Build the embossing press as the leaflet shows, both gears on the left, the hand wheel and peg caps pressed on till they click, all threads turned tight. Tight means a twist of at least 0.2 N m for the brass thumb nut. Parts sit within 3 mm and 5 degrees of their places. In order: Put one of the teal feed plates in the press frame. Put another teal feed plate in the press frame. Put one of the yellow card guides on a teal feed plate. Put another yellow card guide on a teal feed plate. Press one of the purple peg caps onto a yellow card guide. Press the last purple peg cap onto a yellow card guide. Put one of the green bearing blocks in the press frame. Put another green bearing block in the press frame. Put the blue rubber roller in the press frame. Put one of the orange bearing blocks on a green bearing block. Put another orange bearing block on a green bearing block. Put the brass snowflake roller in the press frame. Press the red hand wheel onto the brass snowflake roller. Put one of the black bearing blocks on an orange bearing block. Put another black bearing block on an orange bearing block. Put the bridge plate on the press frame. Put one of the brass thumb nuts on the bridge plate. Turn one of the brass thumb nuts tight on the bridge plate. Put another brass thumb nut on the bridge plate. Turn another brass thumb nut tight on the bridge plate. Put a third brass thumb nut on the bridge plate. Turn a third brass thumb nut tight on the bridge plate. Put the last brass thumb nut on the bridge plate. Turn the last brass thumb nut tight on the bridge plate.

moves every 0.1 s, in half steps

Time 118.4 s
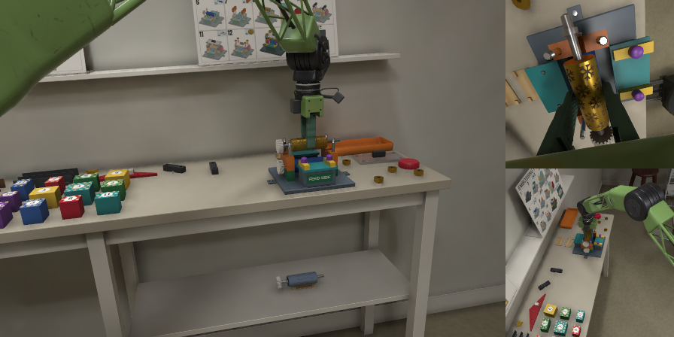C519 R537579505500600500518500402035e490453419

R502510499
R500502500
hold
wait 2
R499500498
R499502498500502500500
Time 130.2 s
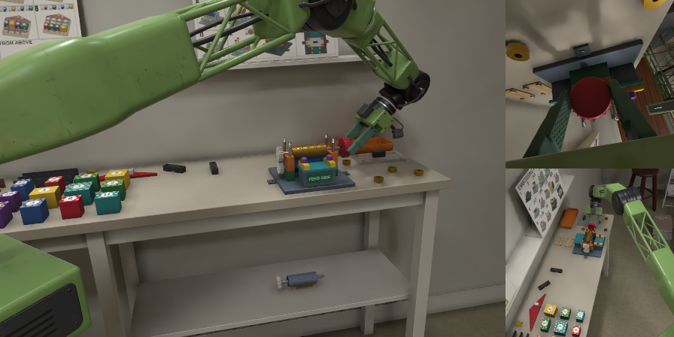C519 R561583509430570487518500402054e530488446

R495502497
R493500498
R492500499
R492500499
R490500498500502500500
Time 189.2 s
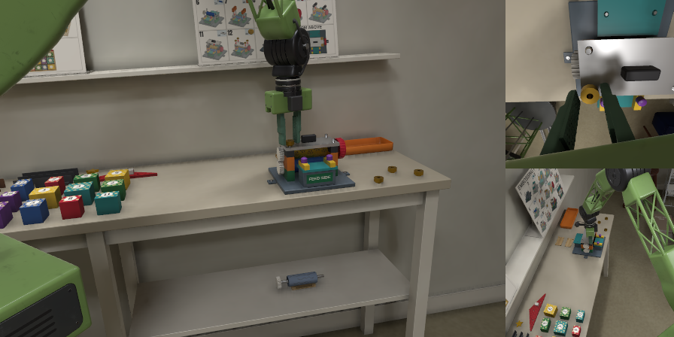C519 R523574495500600500589500546031e483419437

R500500500500420500500
R500500500500420500500
R501500502500420500500
R500500500500420500500
R500500500500422500500
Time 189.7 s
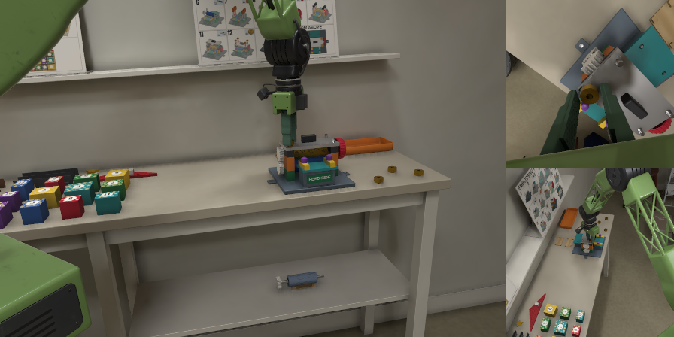C519 R523574495500600500532500595031e483419437

R500500500500422500500
R500500500500420500500
R500500500500420500469
R500500500500442500500
R500500500500474500500
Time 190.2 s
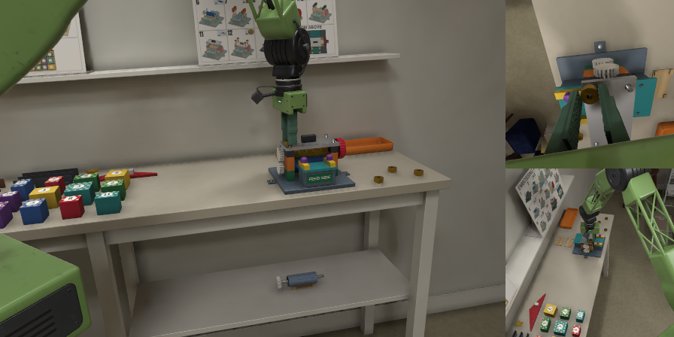C519 R523574495500600500465500594024e483419437

hold
hold
hold
R500500500500534500500
R500500500500568500500
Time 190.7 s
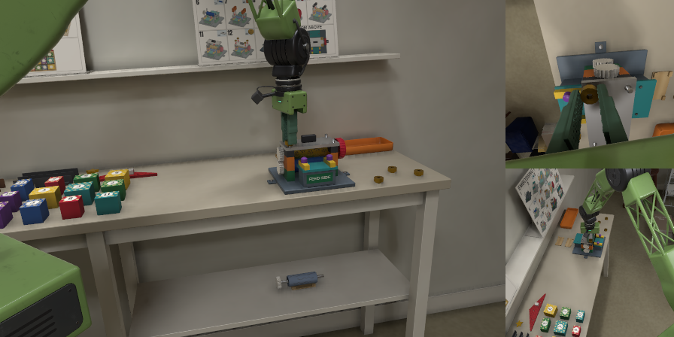C519 R523574495500600500472500596023e483419437

R500500500500580500500
R500500500500582500500
R500500500500582500500
R500500500500582500500
R500500500500582500500
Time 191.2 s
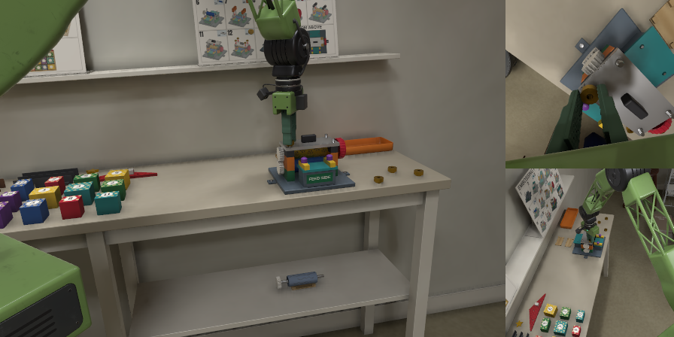C519 R523574495500600500546500589023e483419437

R500500500500580500500
R500500500500580500500
R500500500500582500500
R500500500500582500500
R500500500500582500500
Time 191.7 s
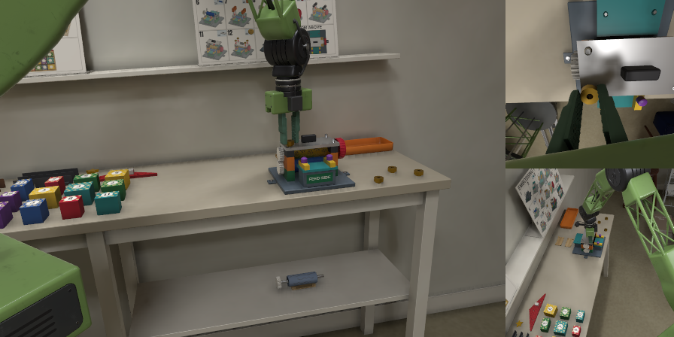C519 R523574495500600500595500532023e483419437

R500500500500582500500
R500500500500580500500
R500500500500580500500
R500500500500582500500
R500500500500582500500
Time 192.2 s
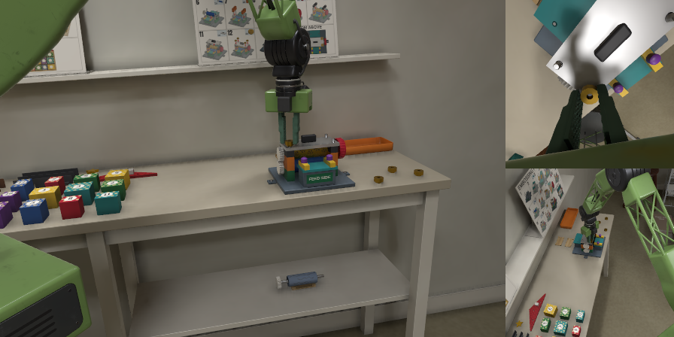C519 R523574495500600500590500457023e483419437

R500500500500582500500
R502500499500580500500
R502500499500580500500
R500500500500582500500
R500500500500582500500
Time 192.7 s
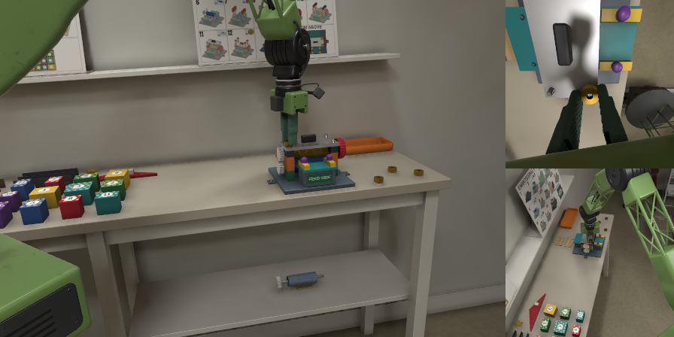C519 R523574495500600500535500406023e483419437

R500500500500582500500
R502500499500582500500
R502500499500580500500
R502500499500580500500
R500500500500582500500
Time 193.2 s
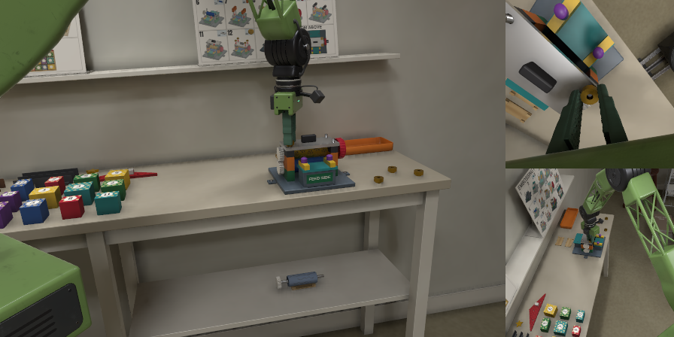C519 R523574495500600500460500408022e483419437

R500500500498582501500
R500500500498580501500
R500500500499580498500
R500500500499582498500
R500500500500582500500
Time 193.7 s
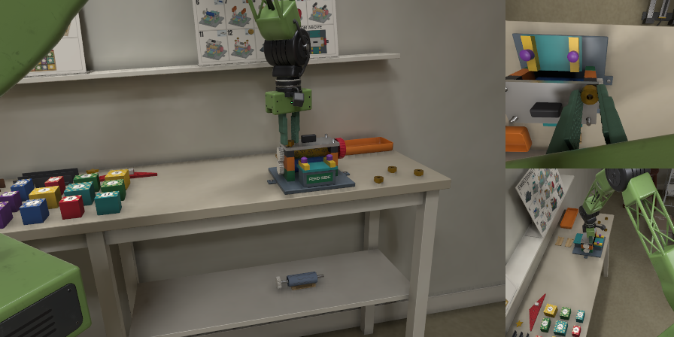C519 R523574495500600500407500462022e483420437

R500500500500582500500
R500500500500582500500
R500500500500582500500
R500500500500568500510
R500500500500536500509
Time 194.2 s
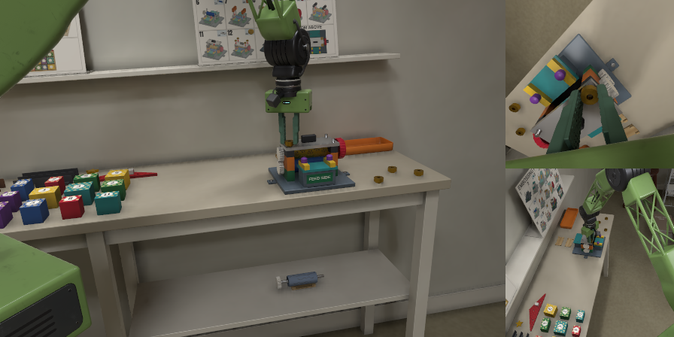C519 R523574495500600500406500534023e483420437

hold
hold
R500500500500500500500
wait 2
R501500502500466500500
R501500502500432500500
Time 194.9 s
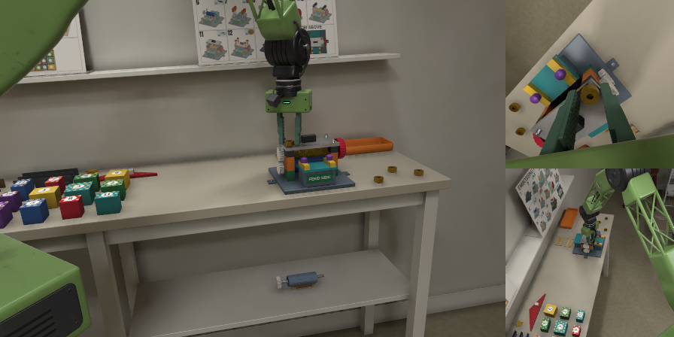C519 R524574495500600500402500522031e483420437

R500500500500420500500
R500500500500420500500
R500500500500420500500
R500500500500420500500
R500500500500420500500
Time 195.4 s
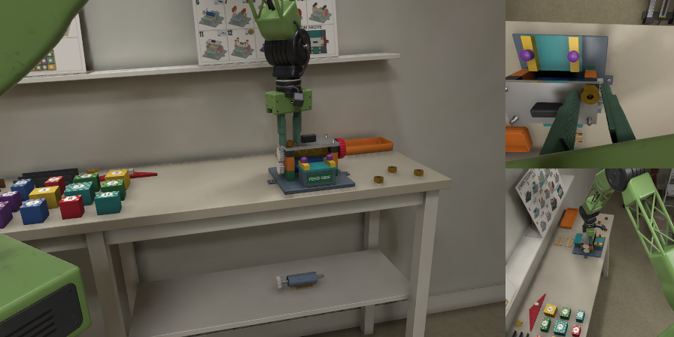C519 R524574495500600500414500449031e483420437

R500500500500422500500
R500500500500422500500
R500500500500420500500
R500500500500420500500
R500500500500420500500
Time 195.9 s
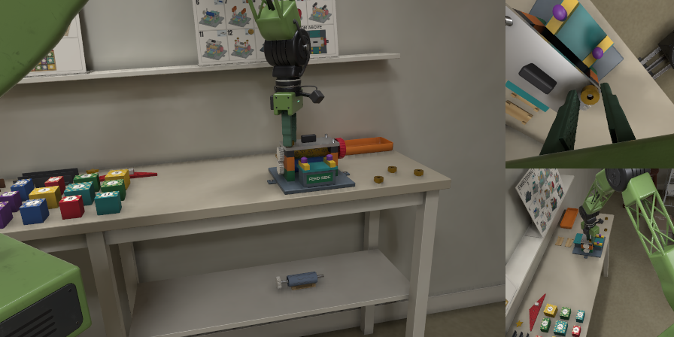C519 R524574495500600500472500404031e483420437

R500500500500420500500
R500500500500420500500
R500500500500420500500
R500500500500420500500
R500500500498422501500
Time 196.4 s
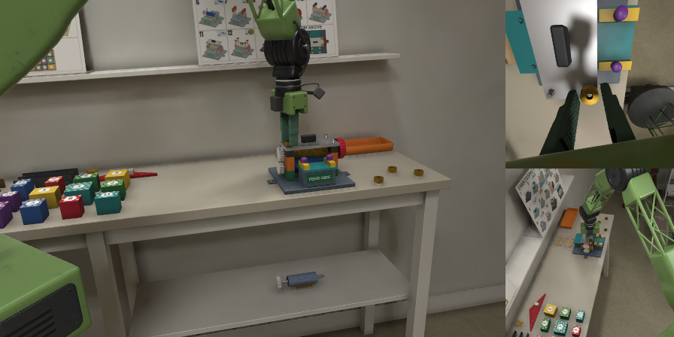C519 R523574495500600500546500411031e483419437

R500500500498422501500
R500500500500420500500
R500500500500420500500
R500500500500420500500
R500500500500420500500
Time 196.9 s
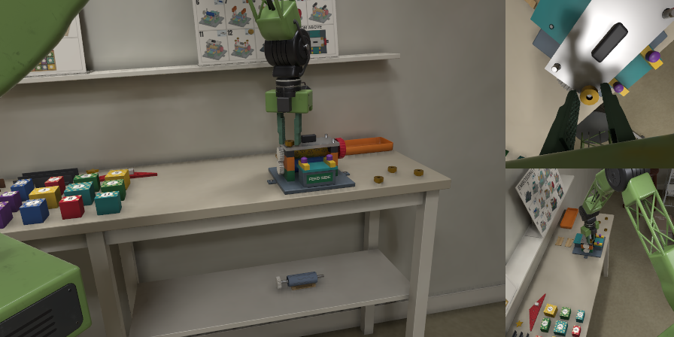C519 R524574495500600500594500466031e483420437

R500500500500420500500
R500500500500420500500
R500500500500420500500
R500498500500422500500
R500500500500422500500
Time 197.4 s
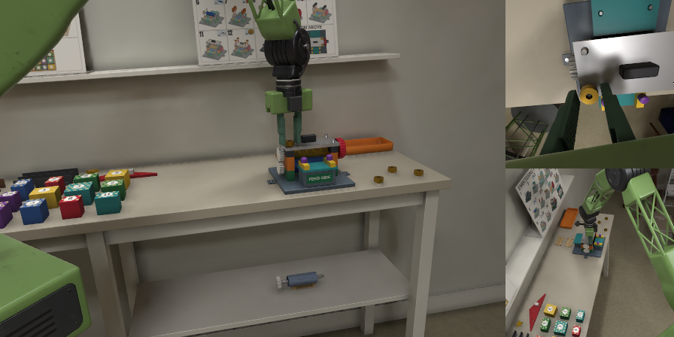C519 R524574495500600500592500540031e483420437

R500500500500420500500
R500500500500420500500
R500500500500420500500
R500500500500420500500
R500500500500420500500
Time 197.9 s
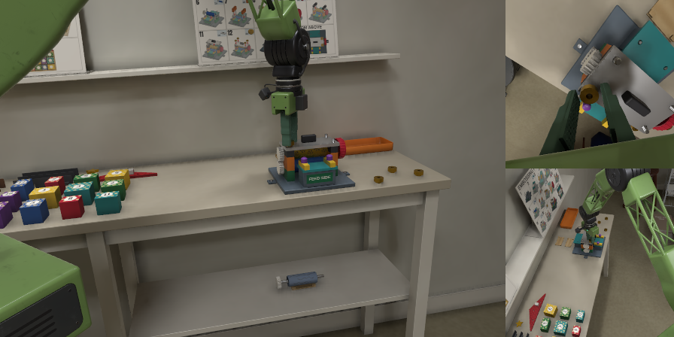C519 R524574495500600500539500592031e483420437

R500500500500420500500
R500500500500420500500
R500500500500422500500
R500500500500422500469
R500500500500442500500
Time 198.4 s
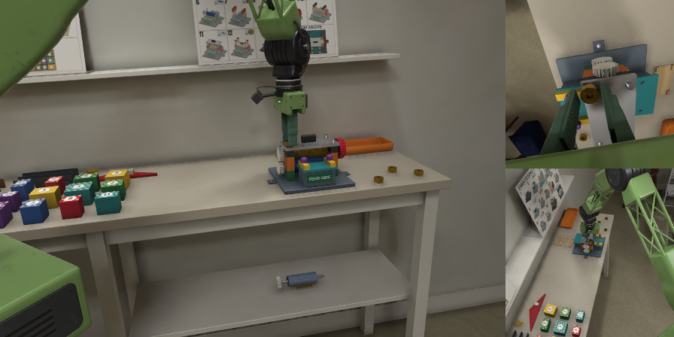C519 R524574495500600500468500595027e483420437

R500500500500474500500
hold
R500500500
R500500500500500500500
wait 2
R500500500500534500500
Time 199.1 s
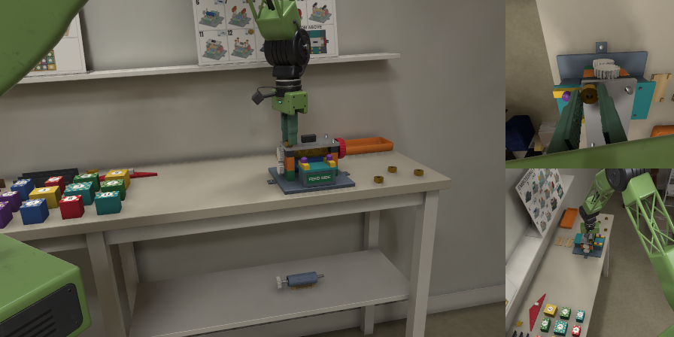C519 R524574495500600500462500592022e483420437

R500500500500568500500
R500500500500580500500
R500500500500582500500
R500500500500582500500
R500500500500582500500
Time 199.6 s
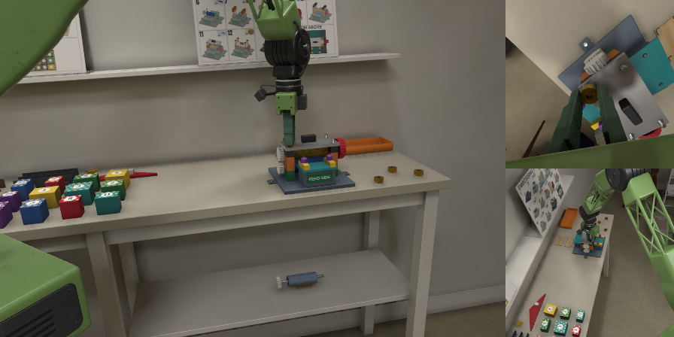C519 R524574495500600500532500595022e483420437

R500500500500580500500
R501500502500580500500
R501500502500582500500
R501500502500582500500
R501500502500582500500
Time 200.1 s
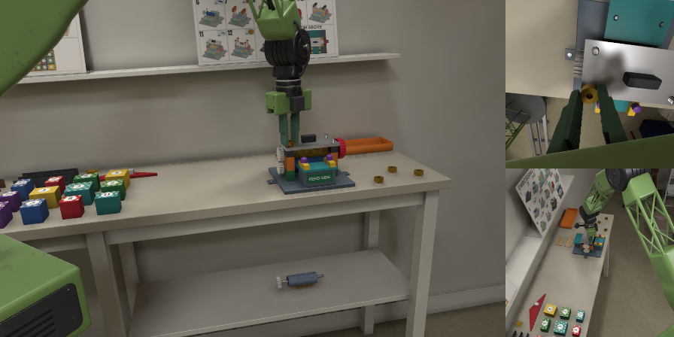C519 R523574495500600500589500546022e483420437

R501500502500582500500
R501500502500582500500
R501500502500580500500
R501500502500580500500
R501500502500582500500
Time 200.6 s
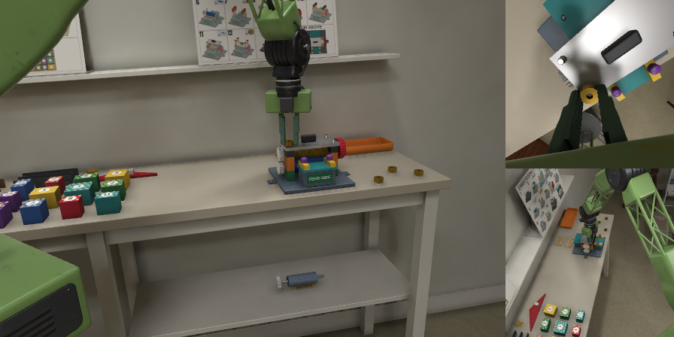C519 R523574495500600500596500472022e483420437

R501500502500582500500
R501500502500582500500
R501500502500582500500
R501500502500580500500
R501500502500580500500
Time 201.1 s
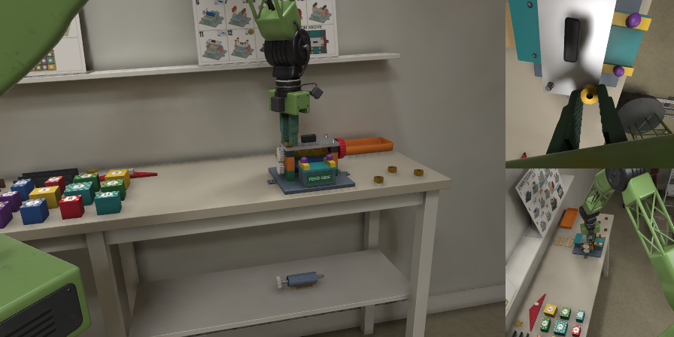C519 R523575495500600500549500413022e483420437

R501500502500582500500
R503500500500582500500
R503500500500582500500
R503500500498580501500
R503500500498580501500
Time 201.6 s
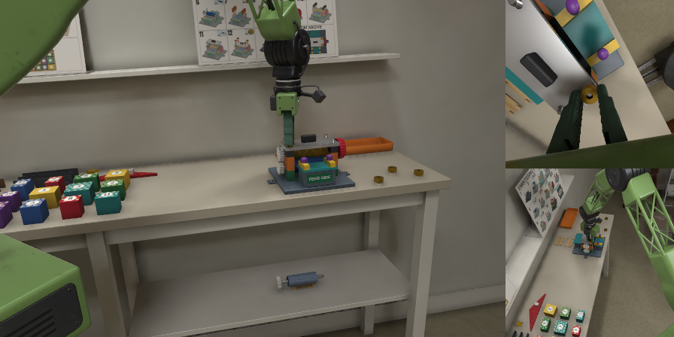C519 R523575495499600500474500403022e484420437

R503500500499582498500
R503500500499582498500
R503500500499582498500
R503500500500582500500
R503500500500580500500
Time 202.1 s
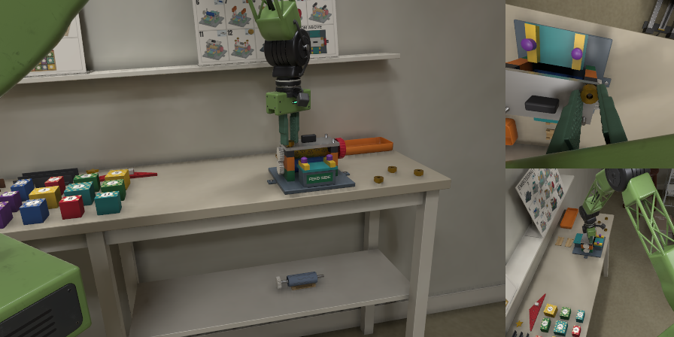C519 R523575495500600500414500449022e484420437

R503500500500580500500
R502500499500582500500
R502500499499582498500
R502500499500582500500
R502500499500568500510
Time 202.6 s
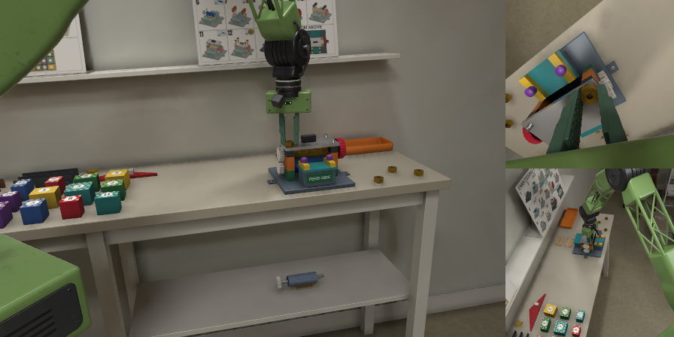C519 R523575495500600500403500523022e484420437

R502500499500536500509
hold
hold
hold
hold
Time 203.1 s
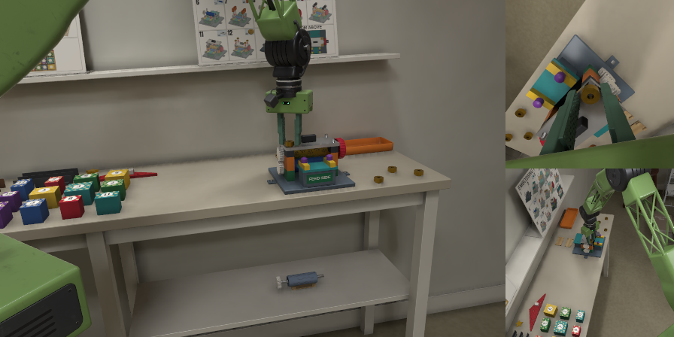C519 R524575495500600500408500538031e484420437

R498500501500466500500
R498500501500430500500
R498500501500418500500
R500500500500420500500
R500500500500420500500
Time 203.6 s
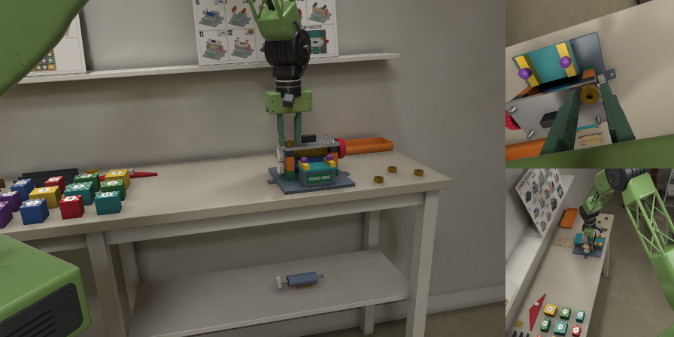C519 R523575495500600500403500476031e483420437

R500500500500420500500
R500500500500420500500
R500500500500420500500
R500500500500420500500
R500500500500420500500
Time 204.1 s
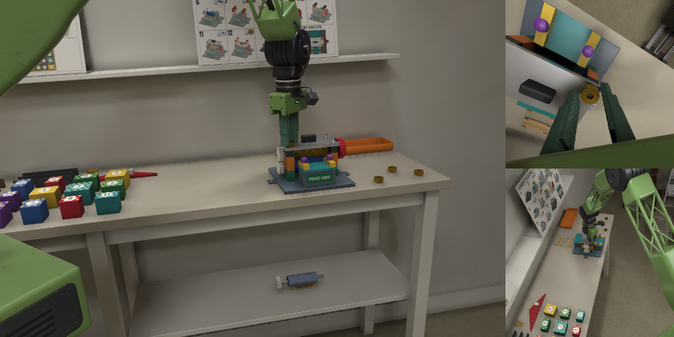C519 R523575495500600500446500416031e483420437

R500500500500422500500
R500500500500422500500
R500500500500420500500
R500500500500420500500
R500500500500420500500
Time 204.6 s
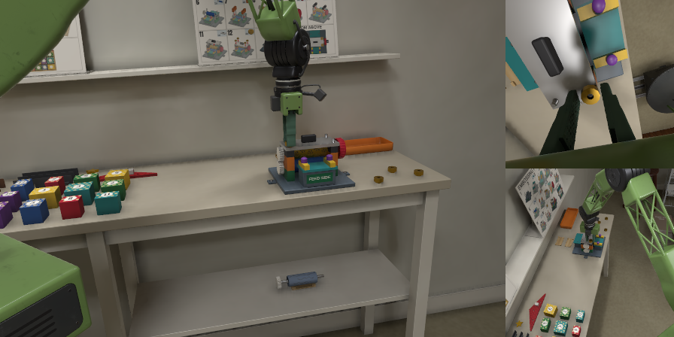C519 R523575495500600500518500402031e483420437

R500500500500420500500
R500500500500420500500
R500500500500420500500
R500500500500420500500
R500500500500422500500
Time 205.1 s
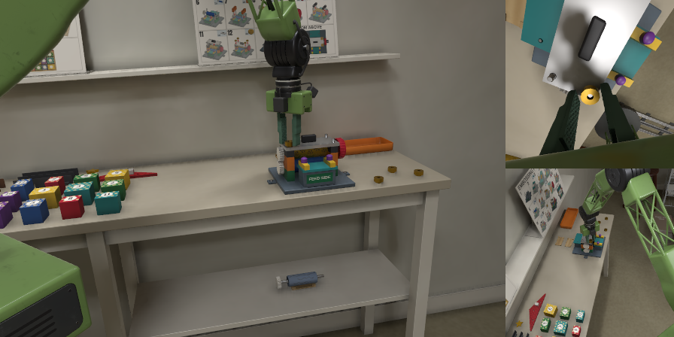C519 R523575495500600500581500441031e483420437

R500500500500422500500
R500500500500420500500
R500500500500420500500
R500500500500420500500
R500500500500420500500
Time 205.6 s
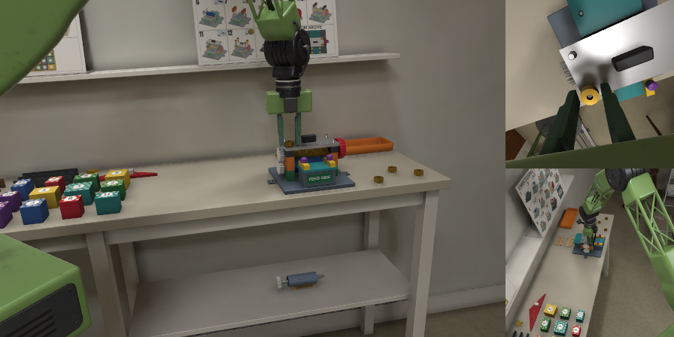C519 R523575495500600500599500513031e483420437

R500500500500420500500
R500500500500420500500
R500500500500420500500
R500500500500422500500
R500500500500422500500
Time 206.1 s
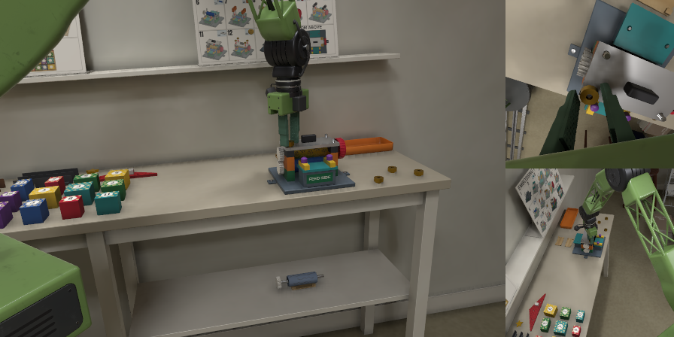C519 R523575495500600500564500577031e483420437

R500500500500420500500
R500500500500420500500
R500500500500420500500
R500500500500420500500
R500500500500420500500
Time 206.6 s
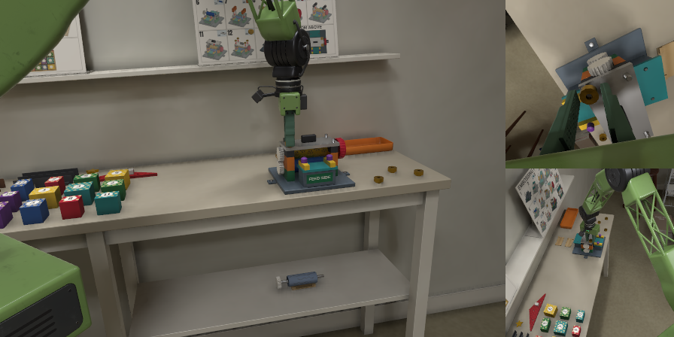C519 R523575495500600500493500600031e483420437

R500500500500422500469
R500500500500444500500
hold
R498500501500496500500
hold
